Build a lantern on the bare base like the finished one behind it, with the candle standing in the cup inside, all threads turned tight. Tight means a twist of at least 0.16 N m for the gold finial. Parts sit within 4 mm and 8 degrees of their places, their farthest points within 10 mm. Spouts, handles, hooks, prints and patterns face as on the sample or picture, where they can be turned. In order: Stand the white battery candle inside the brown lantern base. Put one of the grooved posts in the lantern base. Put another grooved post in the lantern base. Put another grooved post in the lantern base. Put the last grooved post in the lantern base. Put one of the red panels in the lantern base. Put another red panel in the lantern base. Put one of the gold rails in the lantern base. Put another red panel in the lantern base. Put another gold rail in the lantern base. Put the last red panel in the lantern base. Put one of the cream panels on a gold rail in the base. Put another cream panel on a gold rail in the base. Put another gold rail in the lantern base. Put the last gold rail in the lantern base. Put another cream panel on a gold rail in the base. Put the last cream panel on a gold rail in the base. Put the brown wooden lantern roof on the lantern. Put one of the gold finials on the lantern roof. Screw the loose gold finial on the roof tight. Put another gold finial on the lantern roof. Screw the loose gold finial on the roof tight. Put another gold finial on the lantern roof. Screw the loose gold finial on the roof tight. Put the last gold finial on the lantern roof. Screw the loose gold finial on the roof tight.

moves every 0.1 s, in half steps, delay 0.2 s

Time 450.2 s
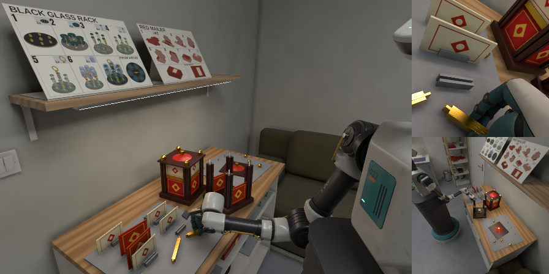C519 R494674450500600500454500589010t515532625i524557626m506557626r490540565l478539558e582629403

R501438502t502517495i498490497m499491496r500500497l501501498
R503416512500498500500l500500498
R509402525500496500500t502517494r500500497l500500498
R515394541500494500500t502518494l500500498
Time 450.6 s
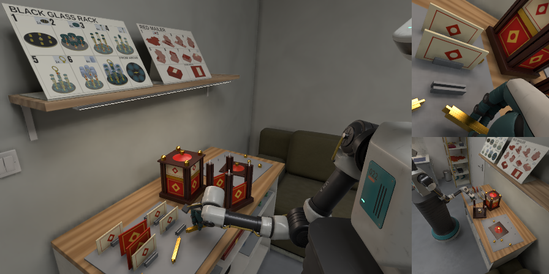C519 R494664451500600500454500589009t515533625i524556626m506557625r490540561l479540555e581629404

R518396553500494500500r500501497l500501498
R521400563500492500500
R522406567r500501498l500501498
R525410572502494499500
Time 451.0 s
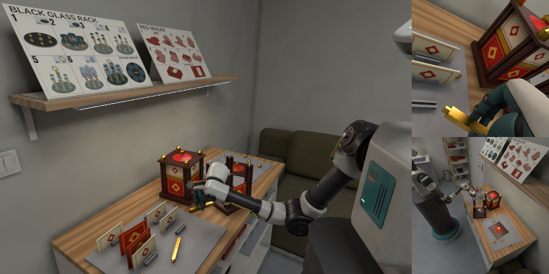C519 R497644461500600500450500586009t515533624i524556626m506557625r490541558l479541553e581626417

R526412574502494499500
R527416576501494502500r499501499l500501499
R528418580501494502500
R529424583500494500500
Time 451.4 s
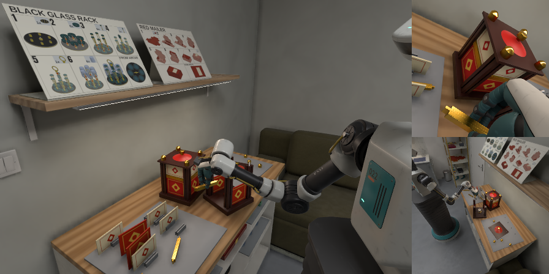C519 R502627476499600501446499584009t515533624i524556626m506557625r490541557l478541551e585617438

R530426587502494499500
R530432589502494501500
R531438593501494502500
R532448597500494500500
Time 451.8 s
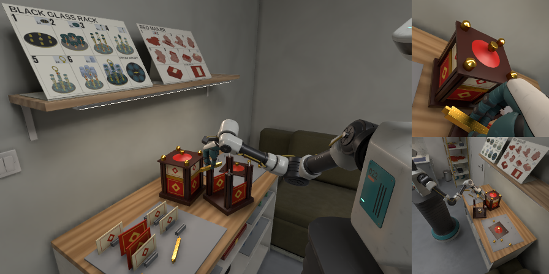C519 R508614494499600502443498582009t515533624i524556626m506557625r490542556l478542551e595600458

R533458601500494500500
R533482599501494502500
R532514595502494501500
R525544578502494501500
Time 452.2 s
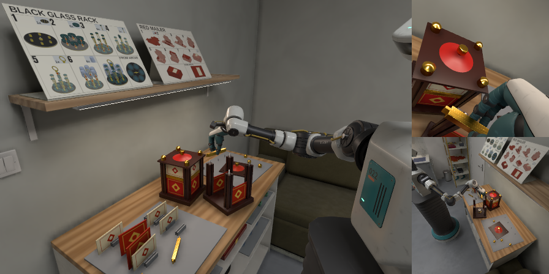C519 R515607514499600501439499579009t515533624i524556626m506557625r490542556l478542551e606578470

R515564550
R508562521501496502500
R503546505
R502522499502498499500
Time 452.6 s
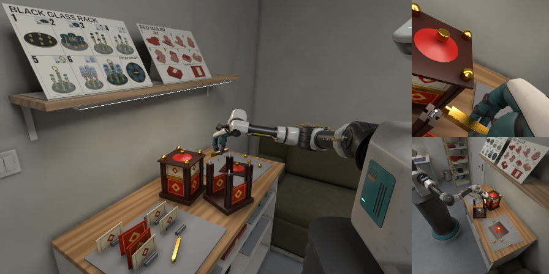C519 R518618526498600501437498577009t515533624i524556626m506557625r490542556l478542551e608579470

R501508498
hold
hold
hold
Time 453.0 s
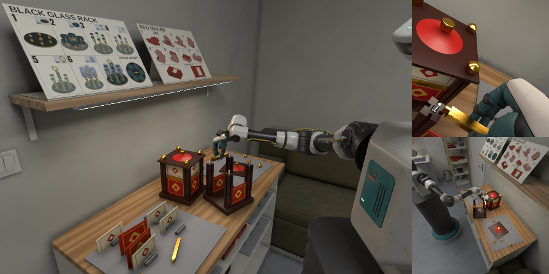C519 R518621526498600502436498577009t515533624i524556626m506557625r490542556l478542551e608581469

R502496493502504501500
R504498491502506501500
R504502493
R503506495
R501508498
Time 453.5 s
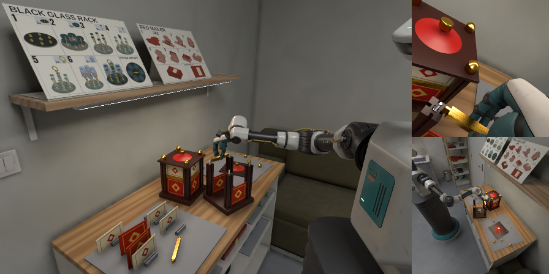C519 R519622525498600503438496578009t515533624i524556626m506557625r490542556l478542551e609581469

R501508498
R501504498
hold
hold
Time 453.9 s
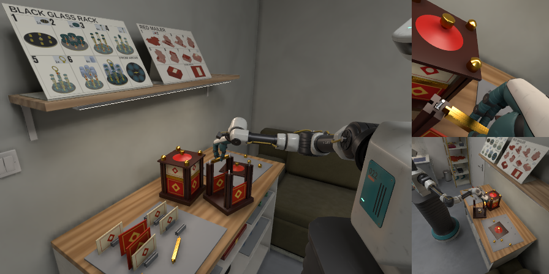C519 R519624525498600503438496578009t515533624i524556626m506557625r490542556l478542551e609582469

hold
R501506498
R501520498
R501542498
R501558496
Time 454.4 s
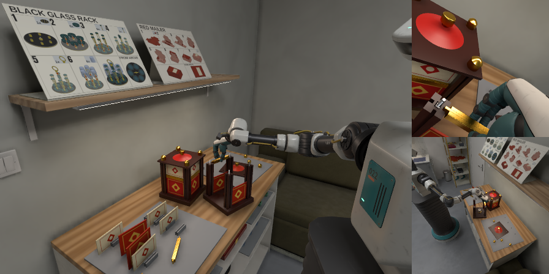C519 R519626525498600503438496578009t515533624i524556626m506557625r490542556l478542551e608584468

R501564496
R501558496
R501544498
R501532498
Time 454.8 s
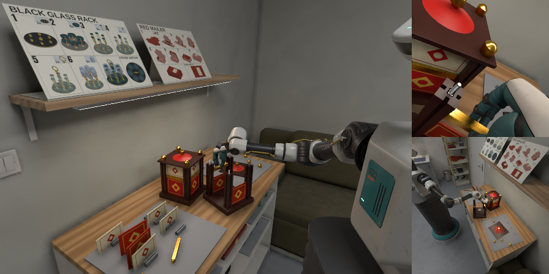C519 R519638525498600503438497578009t515533624i524557626m506557625r490542556l478542551e606593464

R501522496
R501516496
R501508498
hold
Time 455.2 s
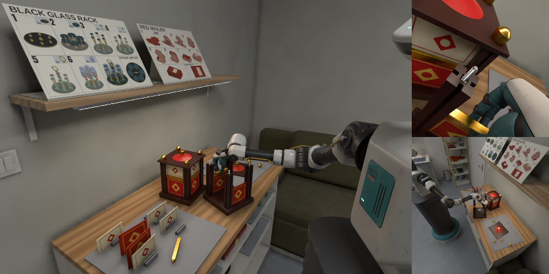C519 R519644525498600503438496578009t515533624i524557626m506557625r490542556l478542551e604597461

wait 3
Rt502513496i498492497m500493497r500501500
Rt501504499i499497499m500498499
Rt500499500i500501500m500501500r500499500
Rt500497500i500503500m500503500r500499500
Rt500495500i500505500m500505500
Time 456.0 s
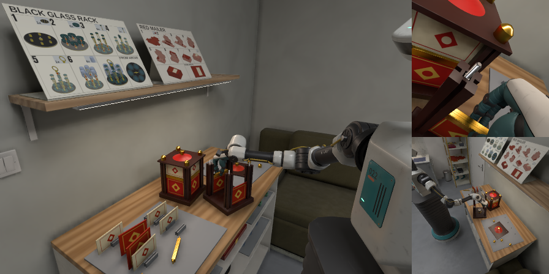C519 R519645525498600503438496578011t515531625i524557626m506558626r490542556l478542551e604597461

Rt500493500i500511500m500508500r500500503l500498504
Rt500498500i500507500m500506500r500499503l500499503
Rr500499507l501498505
Rl501500503
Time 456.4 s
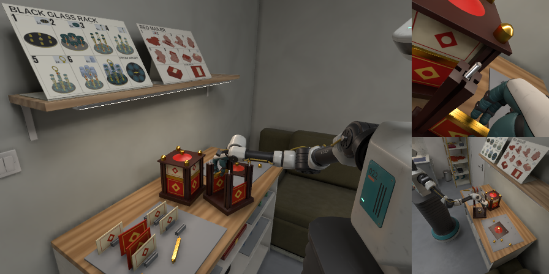C519 R519645525498600503438496578025t515526625i524567626m506565626r490541559l478541553e604597461

Rl500500503
R501494496r500500502l500500502
R501484496m501500500r500500502
R503470495r500500502
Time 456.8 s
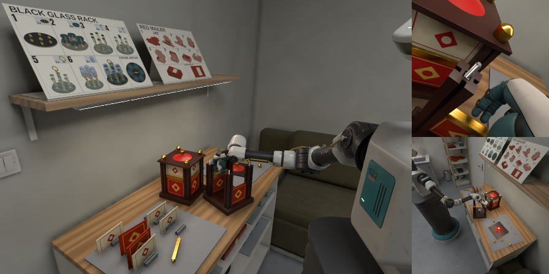C519 R519645525498600503438496578024t515527625i524567626m506566625r490540564l478540557e604597461

R503444495l501500501
R503420495
R501398496
R498386492t500502500i500498500m500499500l500499501
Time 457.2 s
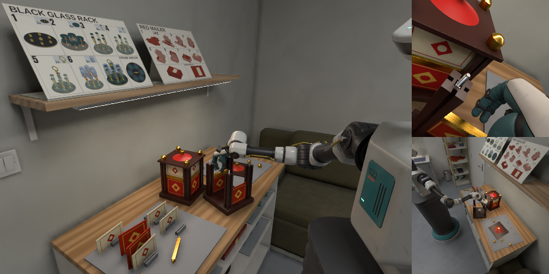C519 R519636525498600503438496578024t515527625i524567626m507566625r490540566l479540559e607590465

R482392472500494500500t501506499i500495499m500497499
R465410447498488499500t500504500m500496500
R448444421498484499500t501506499i500496499m499497499r500500499
R435476406498482499500t500499500i500501500m499500500r500499500
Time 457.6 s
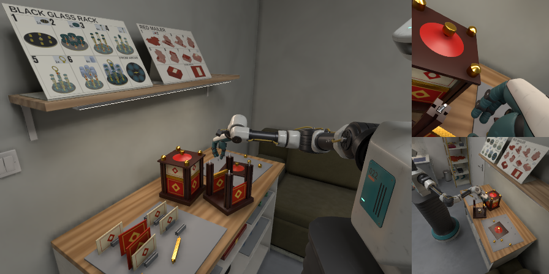C519 R516615520498600503435496576016t515531624i524563625m507564625r490540566l478539559e608579470

R429498399499482498500t500499500i500501500m500500501r500500501
R429506399499482498500m500500501r500500501
R431514398500482500500
R431518398500482500500
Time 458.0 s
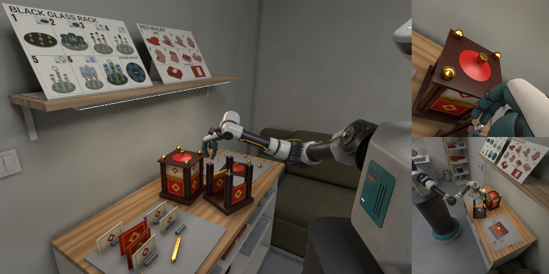C519 R503613502499600502426498568016t515531624i524563625m506563626r490540566l478539560e593596460

R432522400499482498500
R432524400498482499500
R434528402498484499500
R435530404500484500500
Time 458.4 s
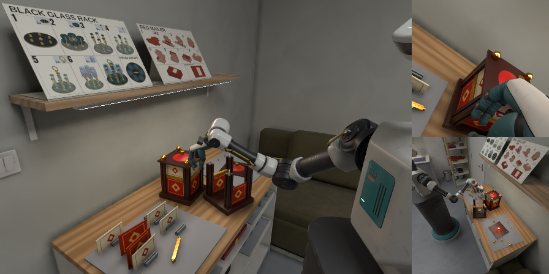C519 R488618482499600501419499558016t515531624i524563625m506563626r490540566l478539560e576607444

R435530404500484500500
R434530402500484500500
R436532401500488500500
R437536403500492500500
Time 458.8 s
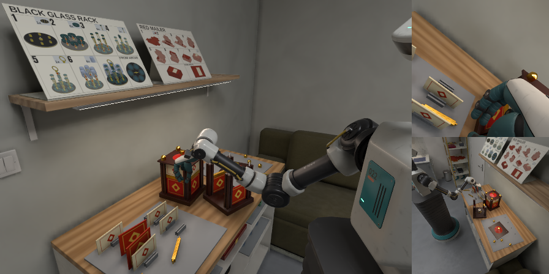C519 R475624464500600500413500549016t515531624i524563625m506563626r490540566l478539560e563612426

R437536405
R435536406
R435538404
R437540405
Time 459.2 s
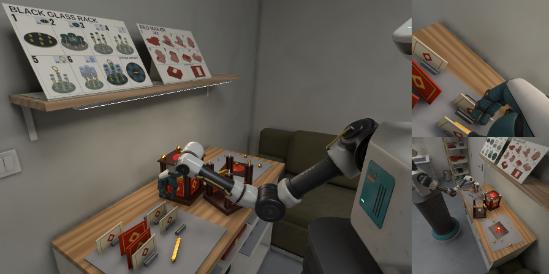C519 R461632445500600500411500546016t515531624i524563625m506563626r490540566l478539560e553612409

R439542404
R440542408
R445540417
R455538431
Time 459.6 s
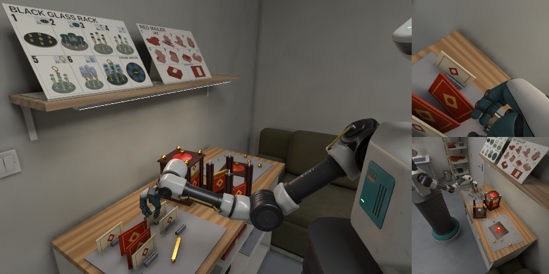C519 R448641427500600500411500546016t515531624i524563625m506563626r490540566l478539560e546607395

R471530452
R484522471
R494508487
hold
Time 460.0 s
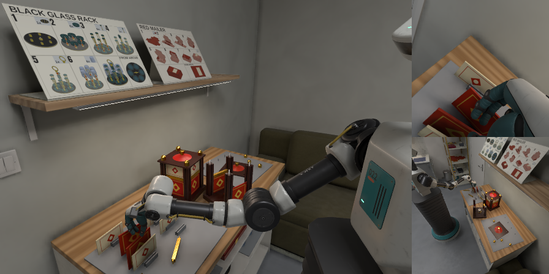C519 R441648416500600500411500545016t515531624i524563625m506563626r490540566l478539560e541601390

hold
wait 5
R502502501
R503512503
R502524501
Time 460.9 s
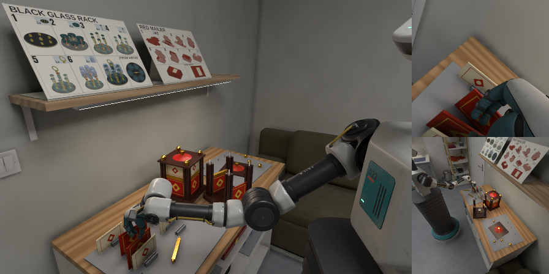C519 R441649416500600500411500546016t515531624i524563625m506563626r490540566l478539560e541601390

R502530499
R502528499
R502518499500500500500t500504500i500496500m500494499
R501508498
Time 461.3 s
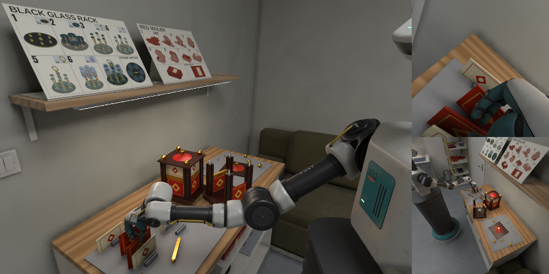C519 R441654417500600500411500546016t515531624i524563625m506563626r490540566l478539560e541601391

Rt500504500i500496500m500495500
R501498498t500504500i500496500m500496500
Rt500504500i500496500m500496500
Rt500504500i500496500m500495500
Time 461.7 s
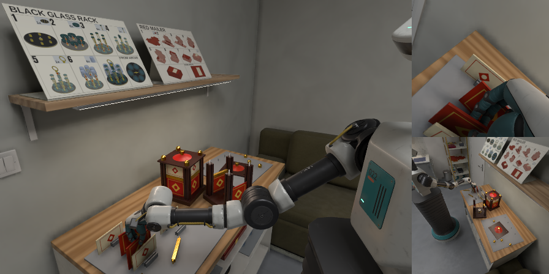C519 R440656417500600500411500545007t515535624i524559625m506557625r490540566l478539560e541601391

Rt500499500i500495500m501500500
Ri500495500m500501500
R503490497t500505499i499499500m500497499r500500499
R503480497t501513496i499498498m499494497r500500498l501501498
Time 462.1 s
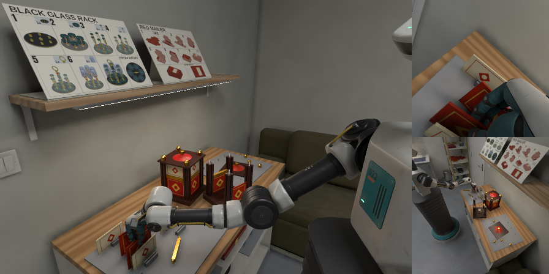C519 R440656417500600500411500545002t515536625i524554626m506554626r490540566l478539560e541601391

R503462503500498500500t502519493i498496497m499491496r500500497
R502440516500494500500i498493497r500500497l501500497
R508424537500488500500t501516494i498492497r500500497l501500497
R514416560500482500500r500500497
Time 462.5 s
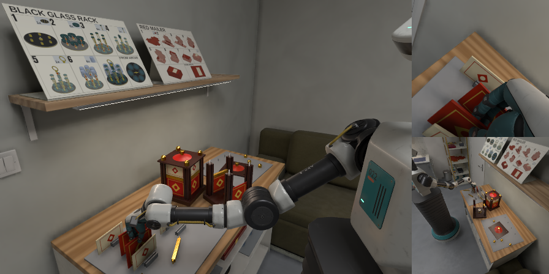C519 R441652417500600500411500545000t516540624i523555625m506553625r490540564l479540558e541601391

R521416579501478502500m500492496r500500497l500500498
R525416584501474502500r500500497l500500498
R531418583501474502500
R532418580500476500500r500501497l500501498
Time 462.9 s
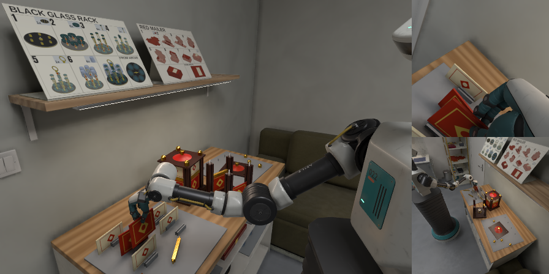C519 R443637430499600500406499533000t516540624i523554625m506553625r490540560l479540555e543602402

R538418579500476500500
R540416580501476502500
R546420579501474502500r500501499l500501499
R550422578500476500500
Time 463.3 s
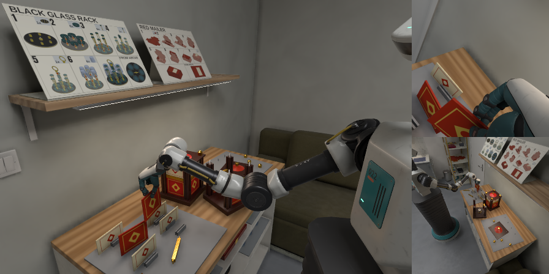C519 R450621447498600500401498516000t516540624i523554625m506553625r490541557l479541552e544599417

R556422576500476500500
R557424574501476502500t500515495r499501499l500501499
R563426572501476502500
R567426571500476500500
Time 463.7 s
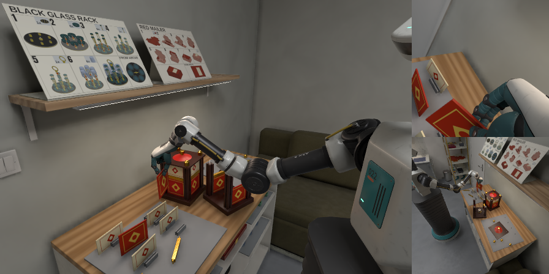C519 R460606463498600500400498499000t516540624i523554625m506553625r490542557l478541551e549593433

R571430570498476501500
R576434567498476501500
R582438565499476502500
R587442562501474502500
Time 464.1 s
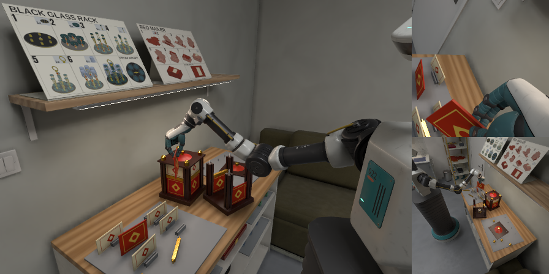C519 R473593477497600500402497483000t516540624i523554625m506553625r490542556l478542551e557585448

R593450560500474500500
R600460556500476500500
R603476551498476501500
R608496546498476501500
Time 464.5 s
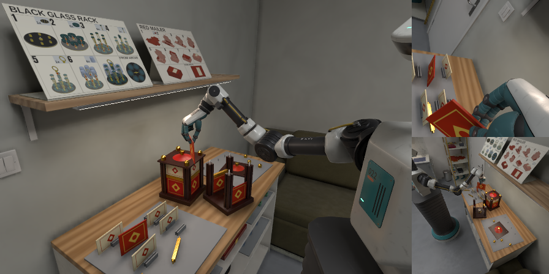C519 R491583490496600499406496466000t516540624i523554625m506553625r490542556l478542551e570577461

R602526539498476501500
R588556528499476502500
R568574515499476502500
R543580505498478501500
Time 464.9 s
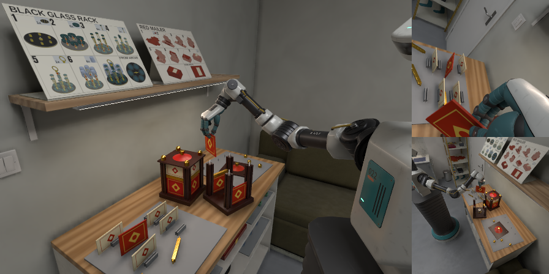C519 R511585499496600498413495451000t516540624i523554625m506553625r490542556l478542551e592571471

R520568499498484501500
R507550496500490500500
R503526497500494500500
hold
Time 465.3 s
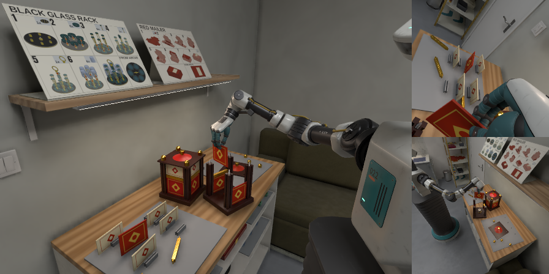C519 R518600501495600497420494440000t516540624i523554625m506553625r490542556l478542551e600571472

hold
hold
hold
R501496496
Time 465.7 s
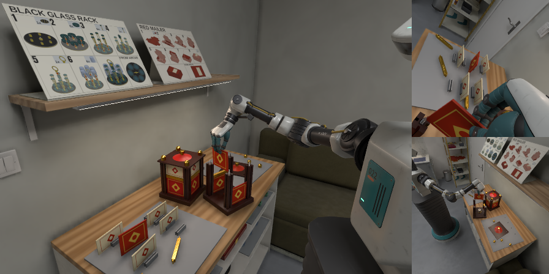C519 R519603501495600496421494438000t516540624i523554625m506553625r490542556l478542551e600571472

hold
R500496494
R500496494t499515494i499492497m499491495r500501500
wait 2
R501496498503494503500
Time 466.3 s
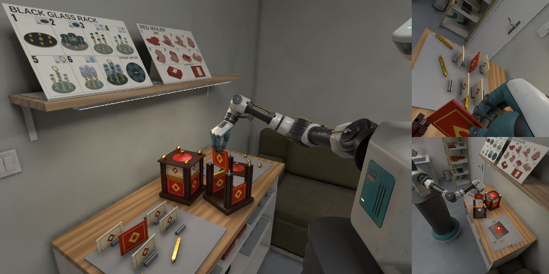C519 R518603500495600496421494438000t515540624i523554625m506553625r490543556l478542551e600571472

R503494497508490506500
R503494497509486510500
R503494497508486508500
R503498495504490507500
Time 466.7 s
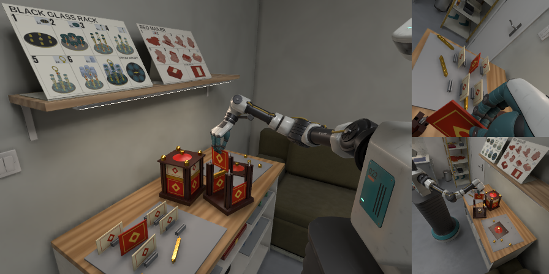C519 R518603501493600499424494435000t515539624i524554625m506553625r490543556l478542551e601570472

R501504496
R501508498
R501508498
R503508497
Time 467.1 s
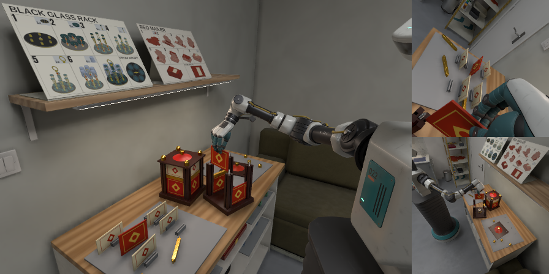C519 R518603501489599501429493430000t515539624i524554625m506553625r490543556l478542551e602570472

R503506495
R501502496
hold
hold
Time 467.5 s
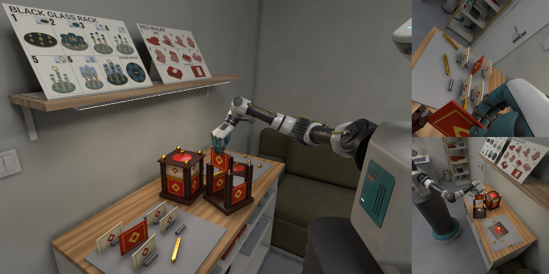C519 R518606501489599501429493430000t515539624i524554625m506553625r490543556l478542551e602571472

hold
R503506497
R503518497
R503540497
R501558496
